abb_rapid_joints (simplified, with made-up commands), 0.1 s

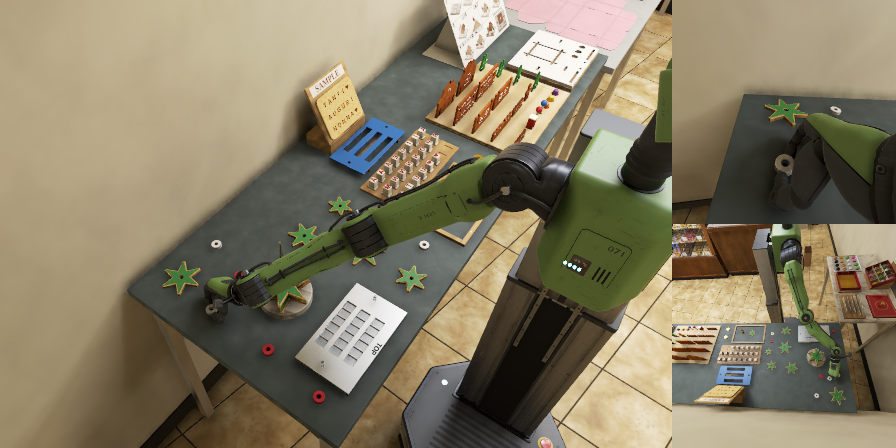R joints 15 44 37 -46 115, 392 -712 -4, 38 -18 -91, -43 -90 0, 15, tips 18 24 106, 18 65 107, 6 44 72, -10 40 64. Torso joints 830. Base. Camera 793 -51 1159, -54 -37 -76, -58 82 1
MoveAbsJ [15.1,44.2,37.4,-45.7,114.6], v10, fine, tool0;
g_MoveTo 14.8;
Set_thumb [17.5,24.4,105.8];
Set_index [17.6,64.7,107.0];
Set_middle [6.2,43.6,71.7];
Set_ring [-9.9,40.3,63.8];
Set_torso [830.4];
Set_base [0.0,0.0,0.0];

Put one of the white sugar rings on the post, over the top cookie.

MoveAbsJ [13.9,44.8,42.4,-52.1,117.0], v300, fine, tool0;
g_MoveTo 11.9;
Set_thumb [16.7,26.2,106.1];
Set_index [17.5,61.7,107.5];
Set_middle [6.2,43.6,68.8];
Set_ring [-9.9,40.2,62.2];
